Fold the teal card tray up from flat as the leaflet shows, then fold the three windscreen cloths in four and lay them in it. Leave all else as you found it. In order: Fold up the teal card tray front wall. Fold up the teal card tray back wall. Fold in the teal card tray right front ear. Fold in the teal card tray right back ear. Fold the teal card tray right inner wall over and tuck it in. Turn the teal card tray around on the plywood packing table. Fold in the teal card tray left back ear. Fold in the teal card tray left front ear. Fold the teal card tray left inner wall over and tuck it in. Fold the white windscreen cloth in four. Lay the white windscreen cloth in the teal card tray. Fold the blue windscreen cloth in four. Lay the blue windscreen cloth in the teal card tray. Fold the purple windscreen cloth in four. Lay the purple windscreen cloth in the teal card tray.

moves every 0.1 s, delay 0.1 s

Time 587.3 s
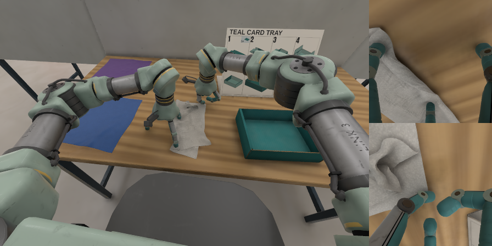C549 R522613386503598521573484566010t500500646i517509608m483509609e562542317 L482613343497600500400497505142t500582646i571459646m429459647e416564326 E509549

R510500506502500500500
R509499505502500499500 Lm505502502
R509499503
R508498501502500500500
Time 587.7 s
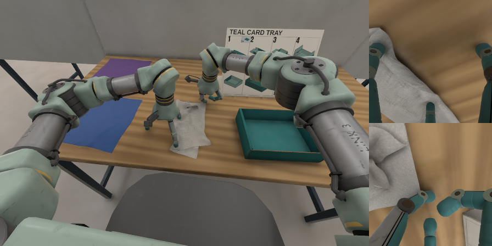C549 R525613388503597523573482566010t500500646i517509608m483509609e563542317 L482613343497600500400497505142t500582646i571459646m429459647e416564326 E509549

R508494499502501500500 Li494504503
R507489498501502501500
R507482497
R506478497500503501500
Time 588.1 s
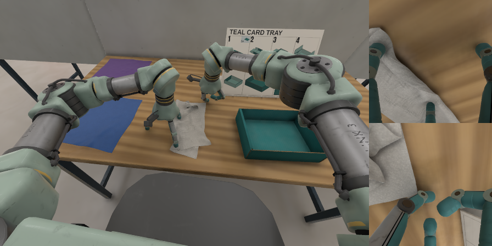C549 R527611388503597524574482564010t500500646i517509608m483509609e565541317 L482613343497600500400497505142t500582646i571459647m429459647e416564326 E509549

R506476495499504501500
R506476493498506501500
R507477488497508502500
R507478482496510502500
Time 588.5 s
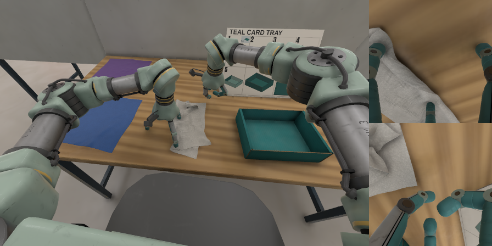C549 R529604386503597523578483561010t500500646i517509608m483509609e567536316 L482613343497600500400497505142t500582646i571459647m429459647e416564326 E509549

R507479475496511503500
R507481471495510503500
R505486477497508502500
R503491485 Lm505501502
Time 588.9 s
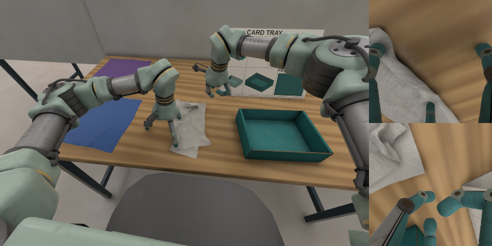C549 R531598379502598518584488553010t500500646i517509608m483509609e573531314 L482613343497600500400497505142t500582646i571459647m429459647e416564326 E509549

R501496493499502500500
hold
hold
hold
R502494488499503501500
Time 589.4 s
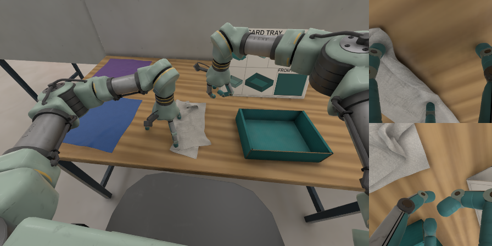C549 R531598378503598517585489551010t500500646i517509608m483509609e574530314 L482613343497600500400497505142t500582646i571459647m429459647e416564326 E509549

R504489477497505502500
R504487473497507502500
R504489475 Li494505503
R502493484498504501500
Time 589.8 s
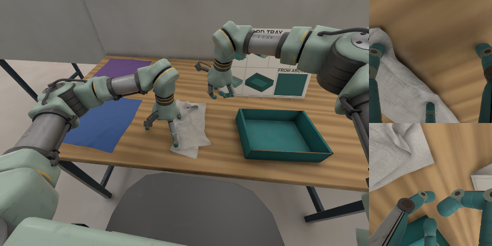C549 R532595372502599515588491548010t500500646i517509608m483509609e579527312 L482613343497600500400497505142t500582646i571459647m429459647e416564326 E509549

Lm504501502
hold
hold
hold
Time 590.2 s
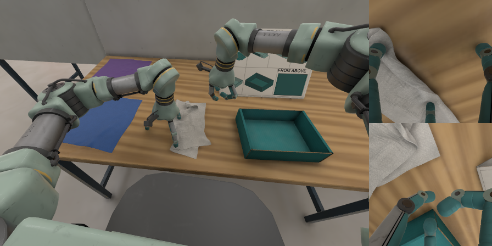C549 R532594369502599514589492545010t500500646i517509608m483509609e580526311 L482613343497600500400497505142t500582646i571459647m429459647e416564326 E509549

R497500498500498500500
R491500497500496501500
R482502495500493501500 Lm504501501
R474504494499490502500
R469506493499488502500 Li494504502
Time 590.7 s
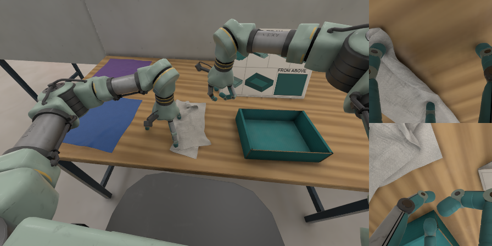C549 R529594369501599514587493549010t500500646i517509608m483509609e578527312 L482613343497600500400497505142t500582646i571459647m429459647e416564326 E509549

R467507493499486502500
R467508493499485502500
R469509494498485502500
R472510495498485502500
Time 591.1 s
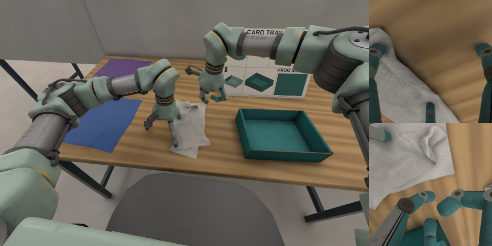C549 R519597367497599512579495561010t500500646i517509608m483509609e573529314 L482613343497600500400497505142t500582646i571459646m429459647e416564326 E509549

R474510496498485503500
R478511497499485503500
R481512497499485503500
R485513498499486502500
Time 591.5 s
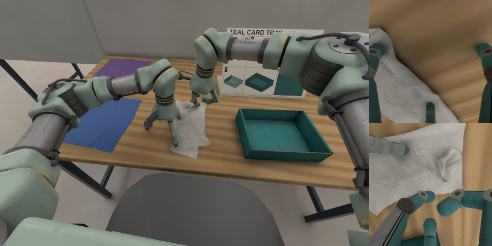C549 R511600366493599509569498573010t500500646i517509608m483509609e569532315 L482613343497600500400497505142t500582646i571459646m429459647e416564326 E509549

R488514499498488502500
R491516500498489501500
R493519500498491501500 Li494505503
R494519501498492501500
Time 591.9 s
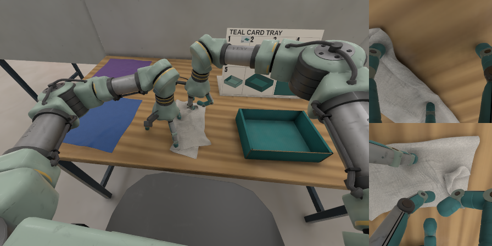C549 R508605366490599506559501581010t500500646i517509608m483509609e566536316 L482613343497600500400497505142t500582646i571459646m429459646e416564326 E509549

R495519501498492501500
R495515501498492501500
R496511501498493501500
R497507502499494499500
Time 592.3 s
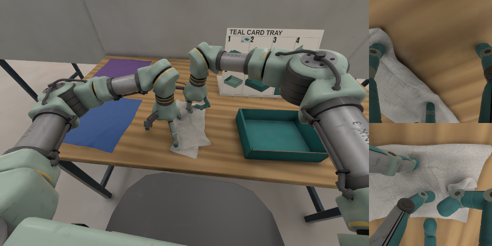C549 R506610366489599503552503586010t500500646i517509608m483509609e563540317 L482613343497600500400497505142t500582646i571459646m429459647e416564326 E509549

R497503503501495497500
R498501505502495496500
R498499506502495495500 Li494505503
R499499508502496495500
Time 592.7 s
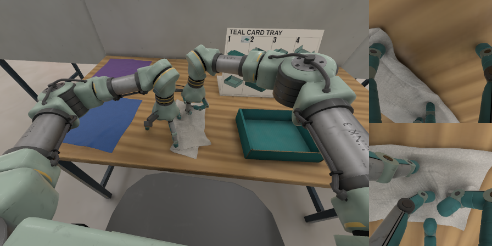C549 R505612367491600503547502588010t500500646i517509608m483509609e560540317 L482613343497600500400497505142t500582646i571459646m429459647e416564326 E509549

R499499509502496495500 Li494505504
R500499511502496495500
R500499511503496495500
R500499511503496495500
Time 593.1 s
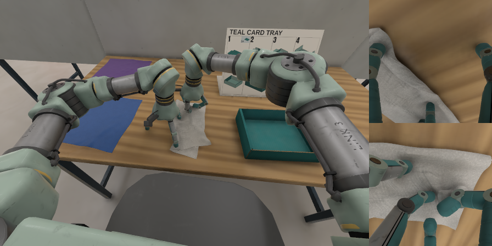C549 R505612370496600504543498590010t500500646i517509608m483509609e554540317 L482613343497600500400497505142t500582646i571459647m429459647e416564326 E509549

R500499510503496496500
R500499510503499497500
R500499510503502498500 Li494505502
R500499509503505499500 Lm503502502
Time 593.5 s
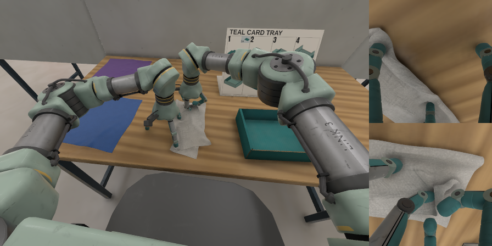C549 R505612374500600507540493591010t500500646i517509608m483509609e550540317 L482613343497600499400497505142t500582646i571459647m429459647e416564326 E509549

R501499509504506499500
R501499509504507500500t500501500
R501500509505508500500 Li495506502
R501500509505508501500
